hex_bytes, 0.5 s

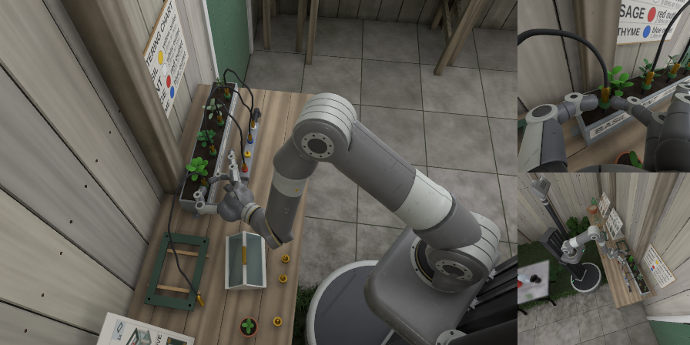R -195 1029 556, -75 22 62, 64 1 77, 18, tips 0 -21 158, 30 121 160, 0 20 160, -30 117 163. Base. Camera 1150, -3 87 50, 100 3 0

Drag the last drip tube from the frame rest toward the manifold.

7E07E75178037D27F1D7F8007D27FC80080180580081F7FF8008217E7800800800
